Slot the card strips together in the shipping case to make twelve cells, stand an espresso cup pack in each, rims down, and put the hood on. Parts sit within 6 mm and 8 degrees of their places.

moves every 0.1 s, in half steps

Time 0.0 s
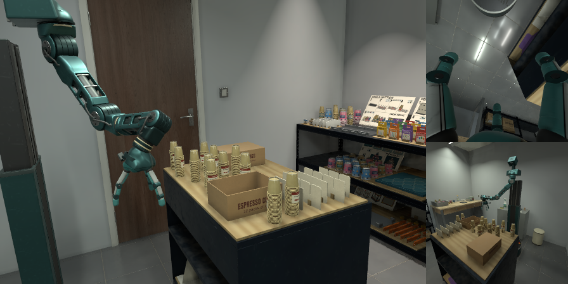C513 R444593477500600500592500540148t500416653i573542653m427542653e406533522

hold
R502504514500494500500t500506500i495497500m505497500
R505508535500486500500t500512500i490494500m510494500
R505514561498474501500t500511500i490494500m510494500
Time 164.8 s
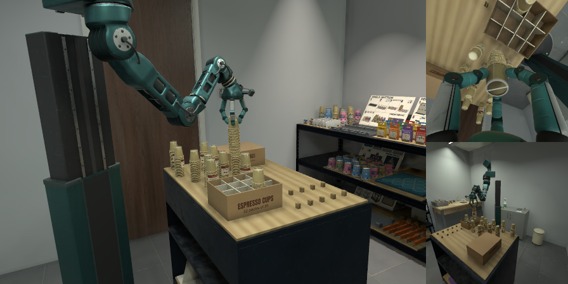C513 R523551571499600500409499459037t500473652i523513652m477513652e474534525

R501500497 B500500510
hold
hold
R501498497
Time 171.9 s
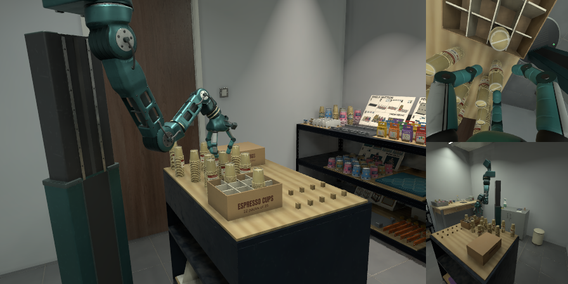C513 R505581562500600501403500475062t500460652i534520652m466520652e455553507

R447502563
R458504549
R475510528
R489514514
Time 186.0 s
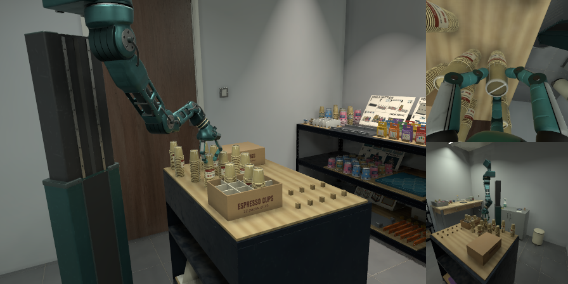C513 R494597592500600500400500493037t500473652i523513652m476514652e454541528

Rt500513495m516491493
Ri484491492
hold
hold
R500478500
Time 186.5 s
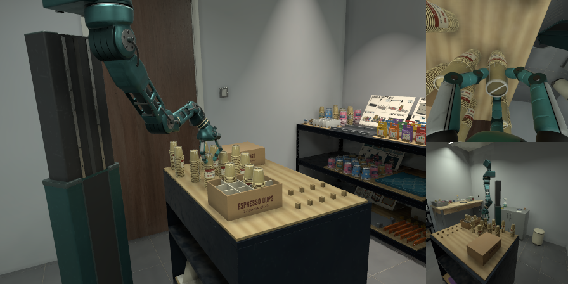C513 R494597592500600500400500493037t500473652i522513652m476514652e454541528

R500454500
R501428502
R500410500
R500396500
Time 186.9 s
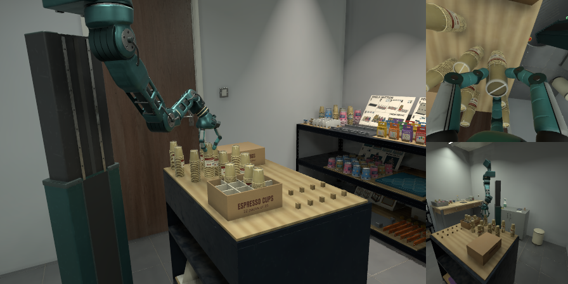C513 R494583592500600501400500493037t500473652i522513652m476514652e454540530

R503396497
R520406491
R542422481
R569454472
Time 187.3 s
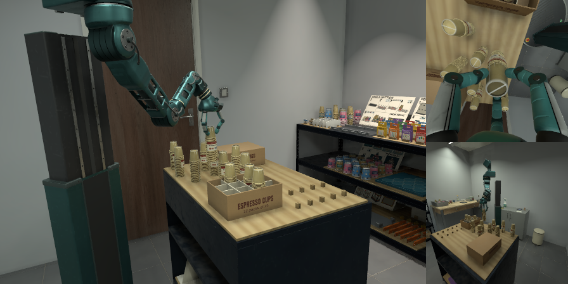C513 R500562589500600501400500493037t500473652i522513652m476514652e458535534

R588480461
R596498451
R596500445
R590500441
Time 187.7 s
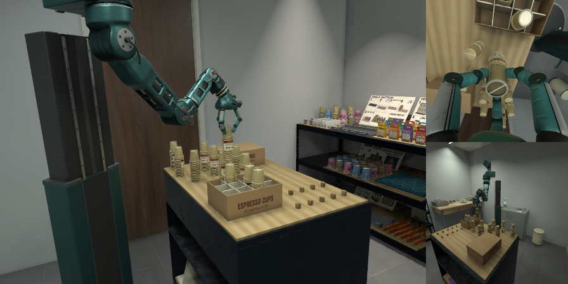C513 R517562580499600500400499493037t500473652i522513652m476514652e468534530

R587498435
R581498431
R579500426
R575500421
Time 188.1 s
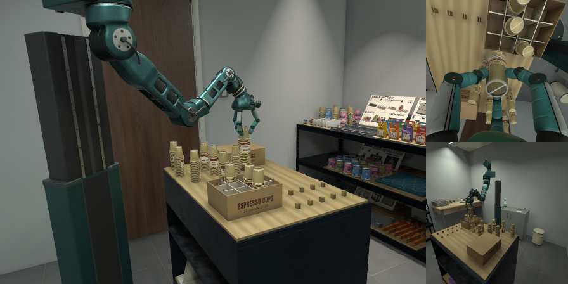C513 R536561564499600500400499493037t500473652i522513652m476514652e477534523

R568502417
R559506420499500498500
R549512428
R535522450
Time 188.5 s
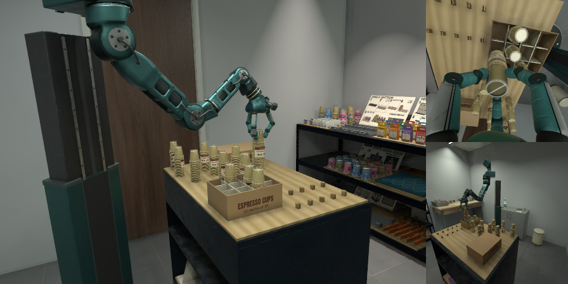C513 R547563550500600500400500492037t500473652i522513652m476514652e483536514

R521532469
R509536485
R504530494
R500516500
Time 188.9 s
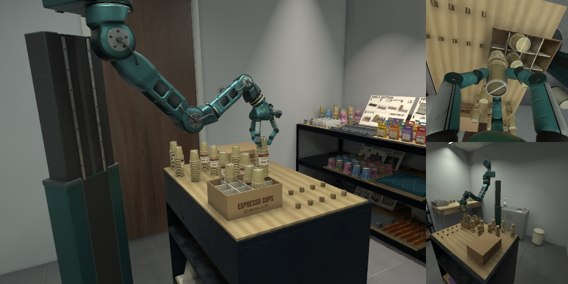C513 R550570546500600500400500492037t500473652i522513652m476514652e482538510

hold
hold
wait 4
R500502500
R500504500
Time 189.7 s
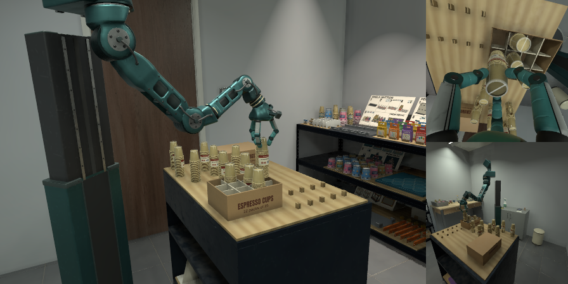C513 R550570546500600500400500493037t500473652i522513652m476514652e482538510

R500506500
R498506501
R498508501
R498508501
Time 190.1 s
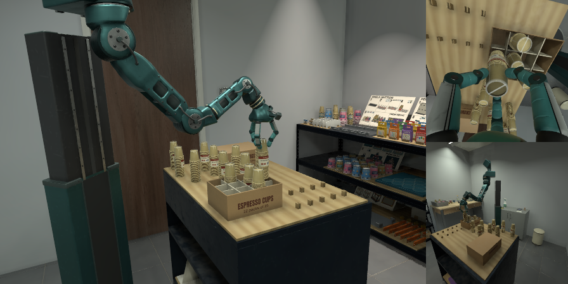C513 R550571546500600500400500493037t500473652i522513652m476514652e482539510

R500508500
R502508499
R503510501
R502510499
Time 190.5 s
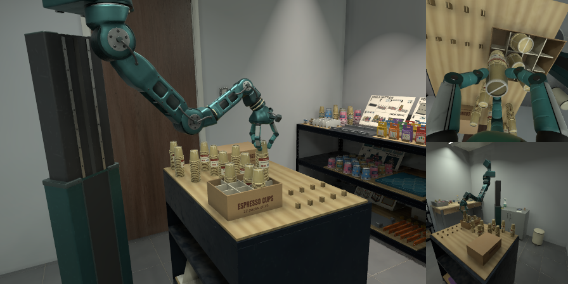C513 R550574546500600500400500493037t500473652i522513652m476514652e482539510

R500508500
hold
hold
hold
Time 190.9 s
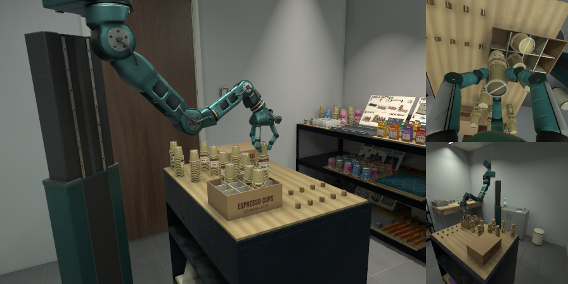C513 R550575546500600500400500493037t500473652i522513652m476514652e481539510

R499520498
R501544497503500501500
R501566497
R501572497
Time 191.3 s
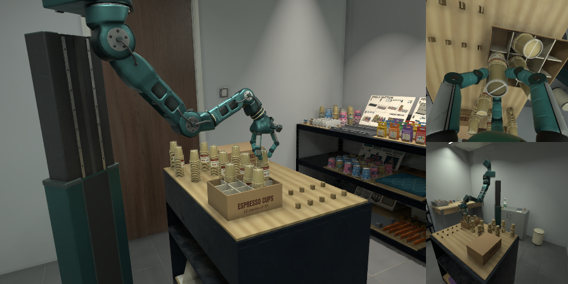C513 R550582546499600501400499493037t500473652i522513652m476514652e480541508

R499566498i484491493m516490493
R500552500
R498538501
R498526501
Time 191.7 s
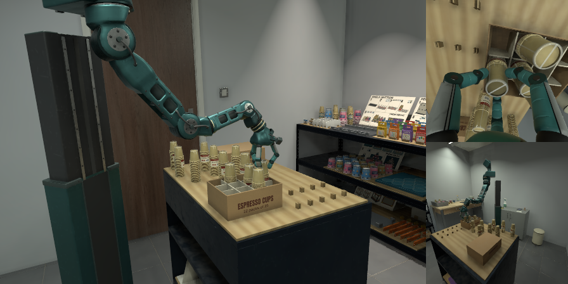C513 R550594546499600501400499493037t500473652i522513652m476514652e478542507

R500514500t500508497i489494495m511493495
Rm511493495
Rm511493495
Rm511493495
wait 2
Rt500504499i494497498m506496498
Rt500501500i499500500m500500501
Rt500499500i501500500m499500500
Rt500498500i501501500m499501500
Rt500498499i502501499m498501499
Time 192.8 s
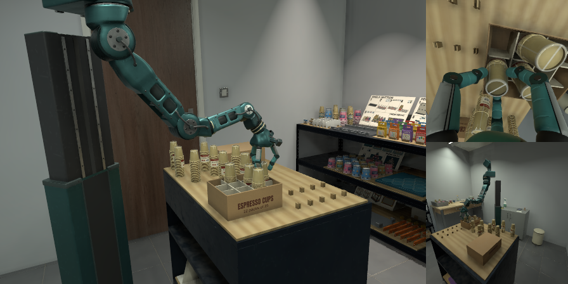C513 R550596546500600501400500493042t500471652i525514652m474515652e478543507

Rt500497500i502501500m498501500
Rt500496500i505503500m496502500
hold
Rm498501500
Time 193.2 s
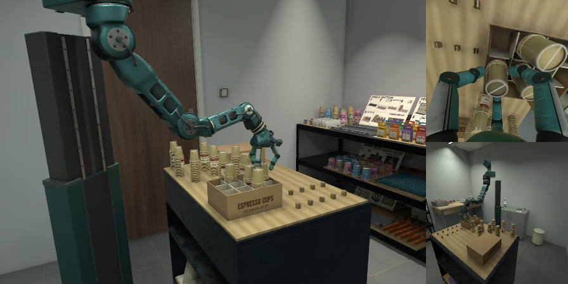C513 R550596546500600501400500493050t500467652i529517652m471517652e478543507

Rt500499500
hold
Rt500499500
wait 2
R498480501t500495500i504503500m495503500
R495460504
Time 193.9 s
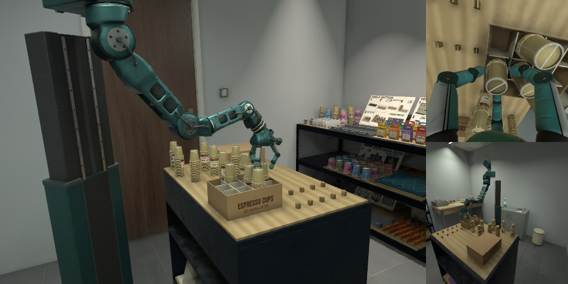C513 R550593546500600501400500493056t500463652i531518652m468518652e478543507

R486444513m496502500
R474438525500498500500
R453448543498494501500
R434466560498490501500
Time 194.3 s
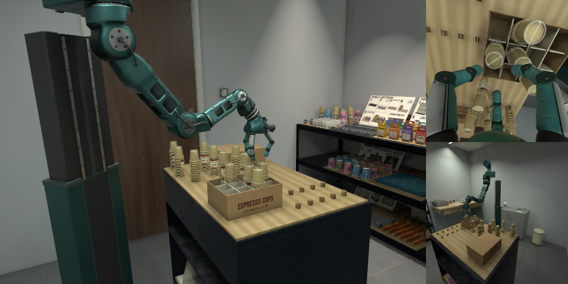C513 R545583551500600501400500491062t500461652i534520652m466520652e477542510

R423484569499488503500
R421494574501488502500
R419498575500488500500
R419500575500488500500
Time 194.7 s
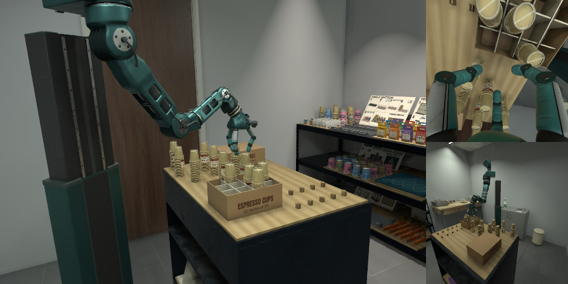C513 R527581568500600501402500481062t500461652i534520652m466520652e469543516

R419500573500490500500
R421500574501490502500
R421500574500488500500
R419498575500488500500
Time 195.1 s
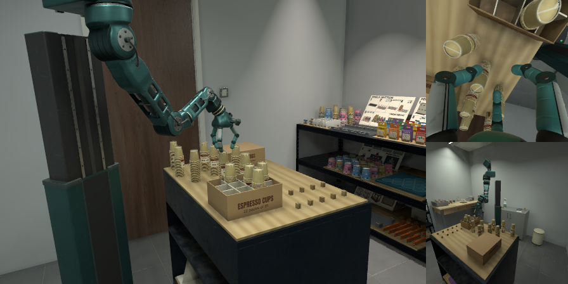C513 R510581583500600500404500473062t500461652i534520652m466520652e462542523

R419498575500490500500
R419500573501490502500
R420500572501490502500
R420500572500488500500
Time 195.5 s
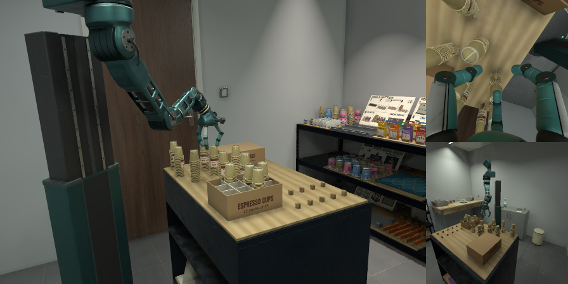C513 R494581599499600500406500466062t500461652i534520652m466520652e456539531

R423498573500488500500
R426498570500490500500
R436500559500492500500
R448502547502492499500
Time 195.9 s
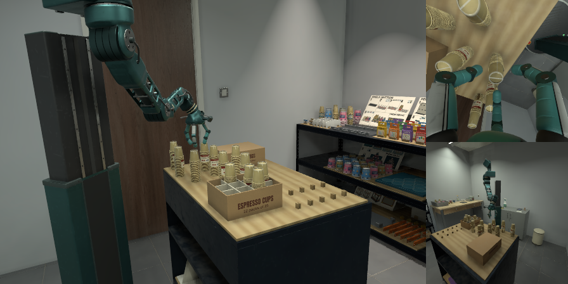C513 R479581612500600499408500460062t500461652i534520652m466520652e449531541

R469510529
R486514513
R496512502501500502500
hold
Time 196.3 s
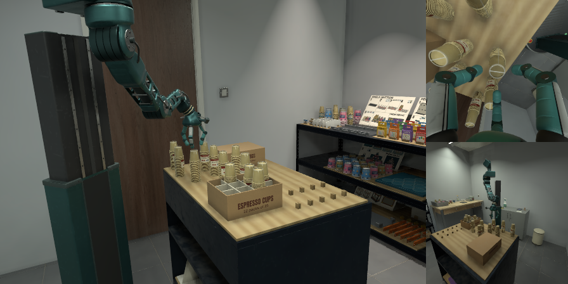C513 R476583615500600500409500458062t500461652i534520652m466520652e447529543

hold
hold
hold
R500518500
R502536499t500502500i498499500m502499500
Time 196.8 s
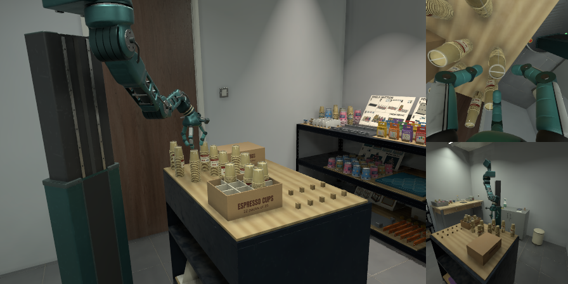C513 R476584615500600500409500458062t500461652i534520652m466520652e447529543

R502548499i497498500
R500550500t500506499i492495498m508495498
R500544500t500500501i499500500m501500500
R500532500t500505499i494497498m506496498
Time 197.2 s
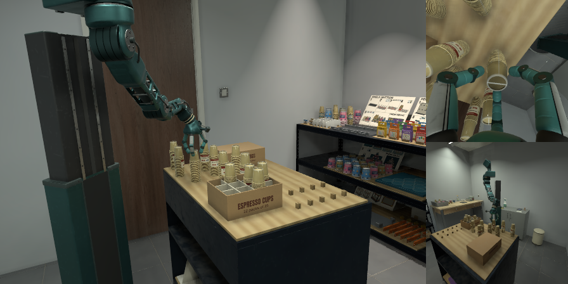C513 R476594615499600500409499458051t500465652i529517651m471517651e448528543

R500518500t500500501i502501501m499501501
hold
hold
Rt500503500i498499501m501499501
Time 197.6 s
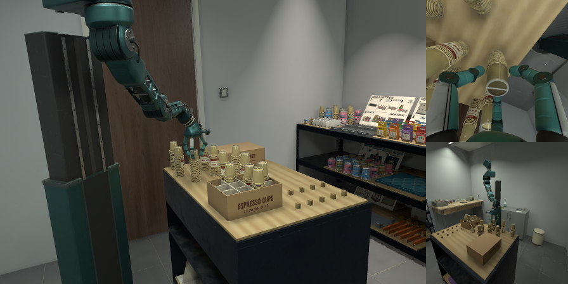C513 R476597615499600500409500458053t500465653i530517652m470517652e448528544

Rt500506500i496498500m504498500
Ri496497500
Rt500505500i495497500m505497500
Rt500506500i495497500m504497500
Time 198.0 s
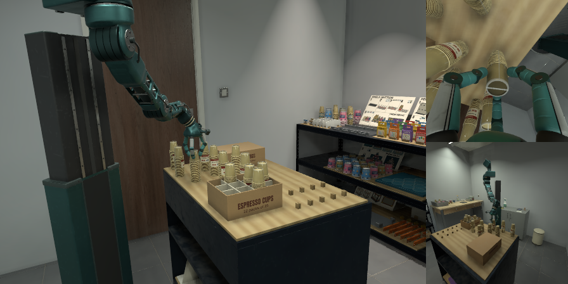C513 R476597615499600500409500458041t500472653i525515653m474515653e448528544

Rt500506500i495497500m504498500
Rt500503499i497498499m503498499
Rt500507497i490494496m510494496
Rt500512494i484491492m516491492
Rt500513494i483490492m517490492
hold
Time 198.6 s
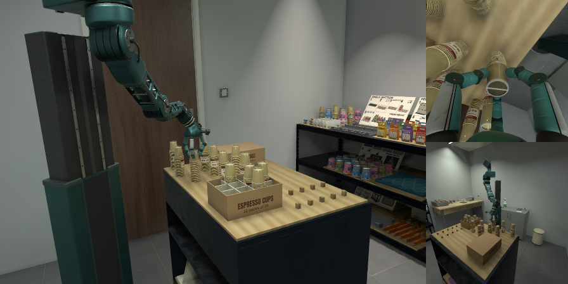C513 R476597615499600500409500458037t500474652i523514652m476514652e448528544

hold
R500476500
R500452500
R500422500
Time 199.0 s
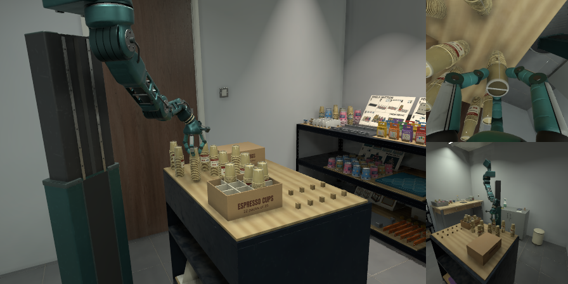C513 R476592615500600501409500459037t500474652i523514652m476514652e448529543

R499404498
R500390500
R501388497
R513394490
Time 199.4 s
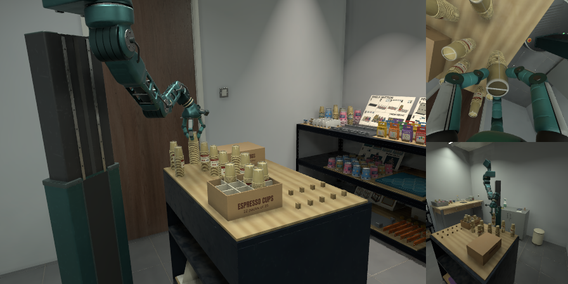C513 R476574615500600501409500458037t500474652i523514652m476514652e448528544

R525406478
R549436459498504501500
R569468439498506501500
R581490425498508501500
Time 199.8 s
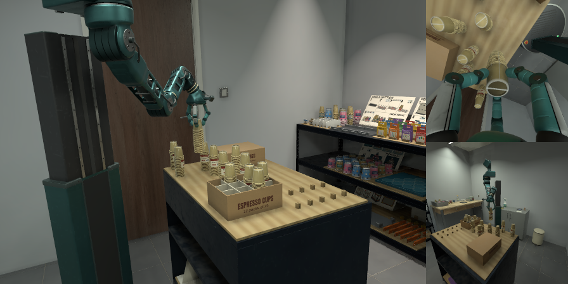C513 R485557607500600500408500460037t500474652i523514652m476514652e453528543

R583496422499508498500
R581500421499506498500
R578500420500506500500
R577500416498508501500
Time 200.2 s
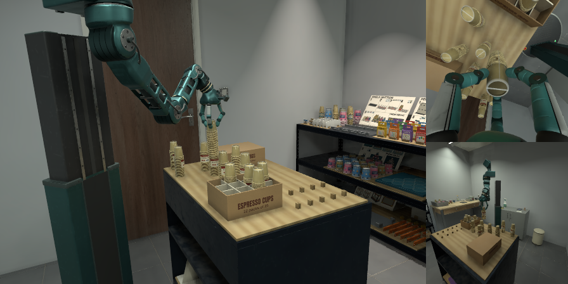C513 R502556590500600501406500465037t500474652i523514652m476514652e461534534

R576500414498508501500
R573502413500506500500
R571500412500506500500
R567500409499506498500
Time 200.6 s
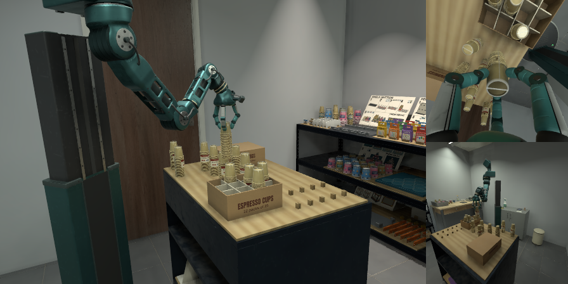C513 R516557575500600501405500469037t500474652i523514652m476514652e469538524

R563502411499508498500
R555516421
R546530436498506501500
R530546458
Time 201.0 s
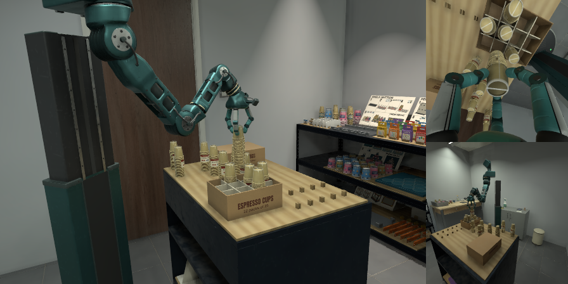C513 R529560556500600500403500474037t500474652i523514652m476514652e474542515

R515552480
R504548494
R499536498
R497520499
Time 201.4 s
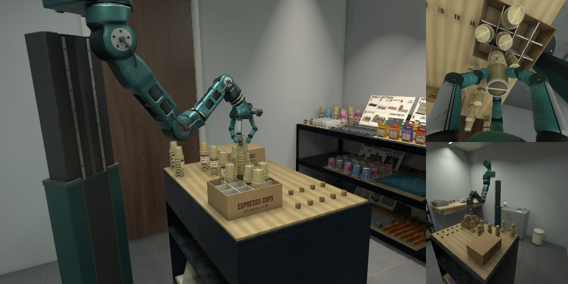C513 R531569553499600500403499475037t500474652i523514652m476514652e472545511

hold
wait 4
Ri483491492m516491493
hold
hold
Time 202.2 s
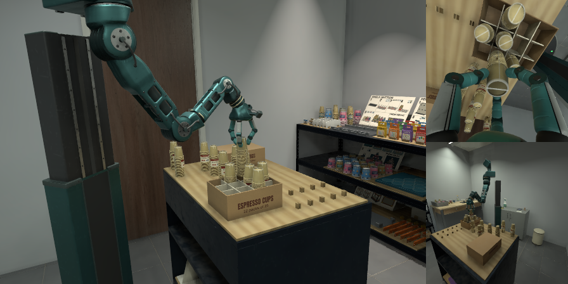C513 R531570553500600500403500475037t500474652i523513652m476514652e471545511

R500500500
R500504500
R499506498
R497508497
